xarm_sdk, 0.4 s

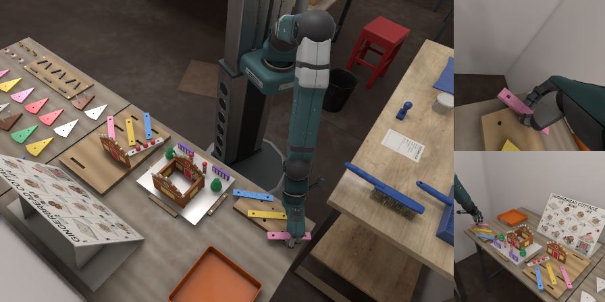R 584 -312 37, 0 0 -100, 85 -53 -1, 18, tips 15 30 124, 21 62 125, 4 63 125. Base. Camera 766 -730 941, -49 37 -79, 53 85 7
arm.set_servo_cartesian([584.2, -312.5, 37.0, -179.7, 0.0, 57.8])
arm.set_gripper_position(159)
arm.move_thumb(14.8, 29.9, 124.2)
arm.move_index(21.2, 62.3, 125.5)
arm.move_middle(4.0, 63.5, 124.7)
base.move(0.0, 0.0, 0.0)

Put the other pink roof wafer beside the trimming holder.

arm.set_servo_cartesian([584.5, -312.6, 36.6, -179.7, 0.1, 57.8])
arm.set_gripper_position(265)
arm.move_thumb(14.8, 23.4, 124.3)
arm.move_index(21.2, 69.6, 125.6)
arm.move_middle(3.9, 69.9, 124.9)
base.move(-0.1, 0.0, 0.0)
